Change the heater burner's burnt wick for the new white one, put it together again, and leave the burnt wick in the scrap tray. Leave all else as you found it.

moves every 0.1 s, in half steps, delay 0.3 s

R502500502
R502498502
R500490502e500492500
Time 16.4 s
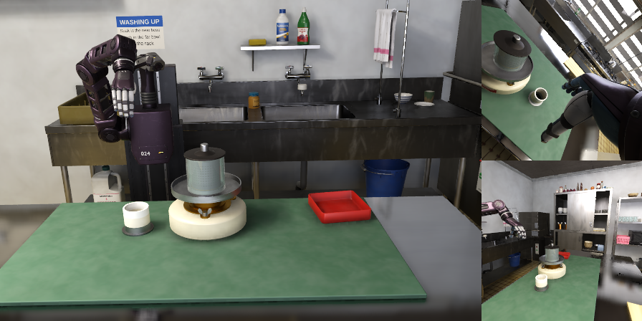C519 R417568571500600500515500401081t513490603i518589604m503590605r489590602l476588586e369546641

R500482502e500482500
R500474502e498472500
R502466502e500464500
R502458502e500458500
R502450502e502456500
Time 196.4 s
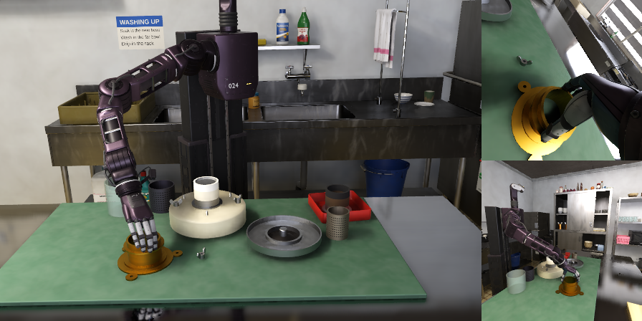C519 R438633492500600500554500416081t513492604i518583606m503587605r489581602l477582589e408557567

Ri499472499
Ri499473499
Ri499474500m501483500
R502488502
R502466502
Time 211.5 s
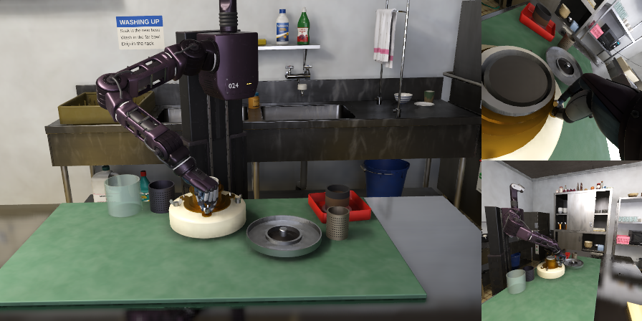C519 R474627524500600500596500471003t513528605i513549606m505538553r491536547l481535543e407553567

Rt500503499i500497499
Rt500499500i500501500
Rt500497500i500503500
Rt500495500i500504500
Rt500483499i500517499m500500502r500498502l501498502
Rt500479500i500524499m500499506r500499502l500499502
Rt500483500i500518500m500500505r500498506l500499504
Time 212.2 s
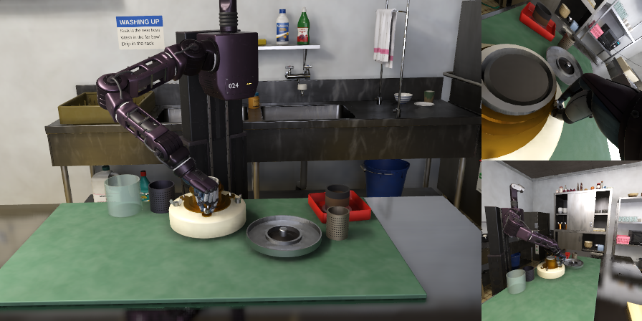C519 R474628524500600500596500471006t513526605i513552606m505538553r491536547l481535543e407554567

Rt500492500m500500505r500499503l500499503
Ri500501500m500500504l501498503
Rm500499504r500500502l501499503
Rl501500503
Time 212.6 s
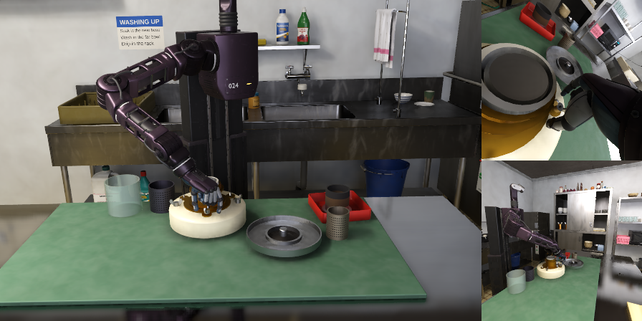C519 R474628524500600500596500471036t513506605i513573605m505537558r492534551l481534546e407554567

hold
Rr500500502l500500501
hold
R498498500
R496496501500502500500
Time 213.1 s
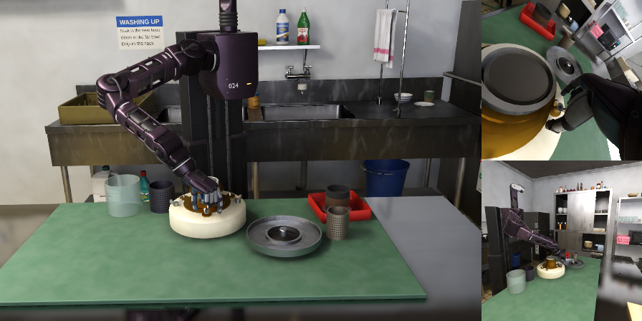C519 R474628524500600500596500471037t513506605i513573605m505536562r492534554l482533550e407554567

R494496501
R492496502
R492496500
R494496499
R494498501
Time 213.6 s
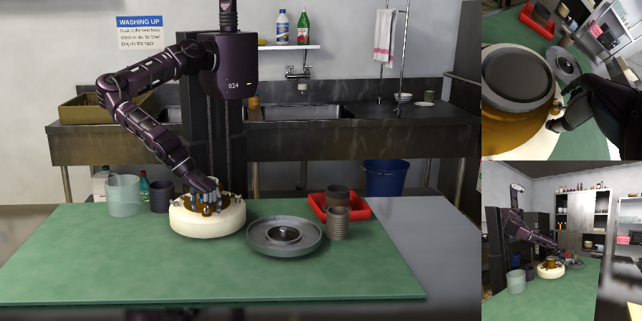C519 R473627524500600500596500471037t513506605i513573605m505536562r492534555l482533550e406553567

R494498501
R494496501500502500500
R492496502
R492496502
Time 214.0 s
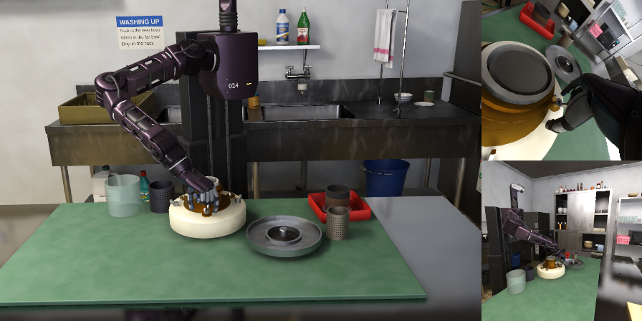C519 R471627524500600500596500471037t513506605i513573605m505536562r492534555l482533550e405553568

R494496499
R494496499
R492498500
R489498496
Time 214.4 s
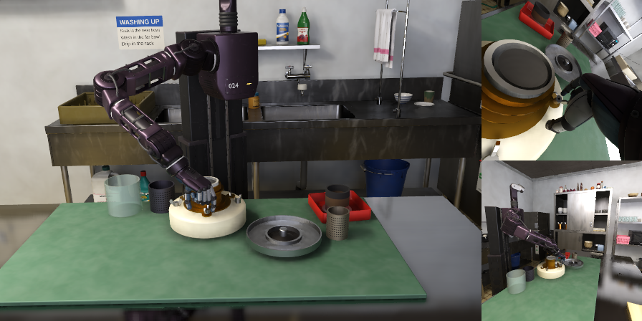C519 R470626524500600500595500470037t513506605i513573605m505536562r492534555l482533550e404552569

R486498492
R481500496
R476500501
R472500512i499497500
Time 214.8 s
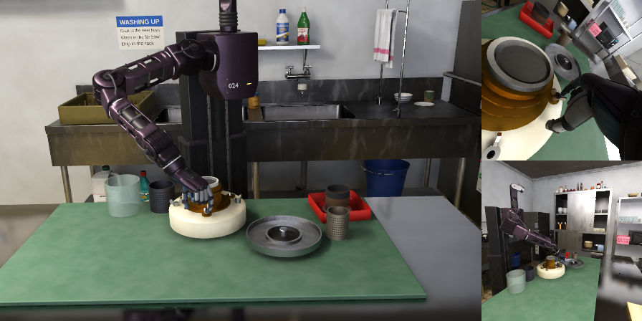C519 R467626523500600500595500470037t513506605i513573605m505536562r492534555l482533550e404551569

R474500521
R484500532i499493501
R495498536i501493501
R509498535i501493501
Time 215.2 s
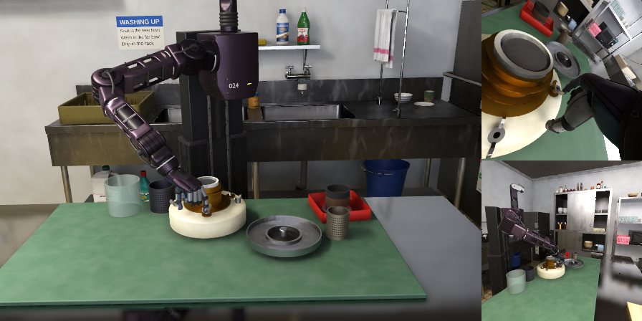C519 R463626523500600500595500470039t513506605i513578605m505536562r492534555l482533550e402550571

R522500528500500500500i502496500
R532500518
R538498505i501501500
R537498491i500504500
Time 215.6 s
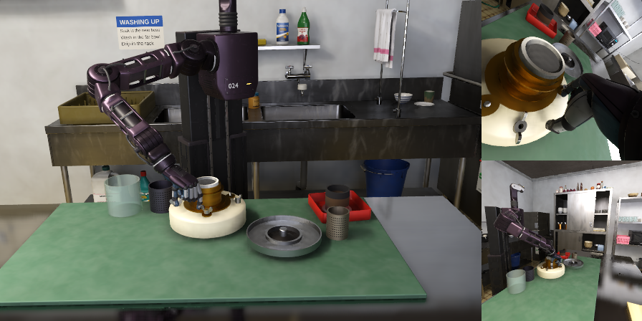C519 R461626528500600500595500469036t513506605i511571606m505536562r492534555l482533550e399547573

R529500482i500504500
R520500476
R509500472
R495500473
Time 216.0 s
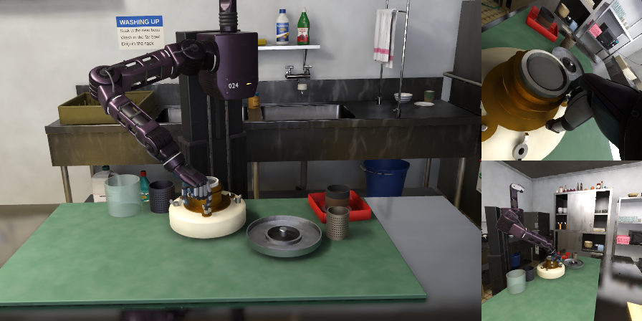C519 R468626530500600500595500469035t513506605i513570606m505536562r492534555l482533550e401549572

R485498476
R475498487
R466500492i498499500
R464500505
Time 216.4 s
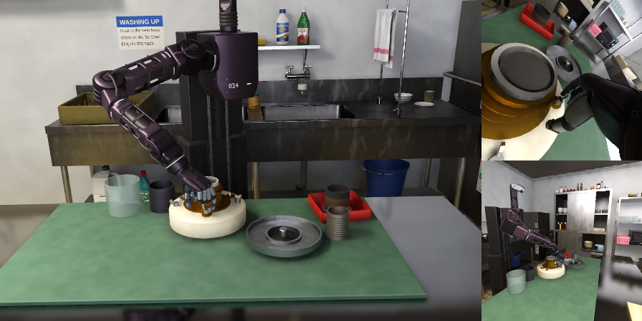C519 R469626524500600500595500469036t513506605i513573605m505536562r492534555l482533550e404552569

R466500515
R477500527i499494500
R488500535i500493500
R503498536i501493500
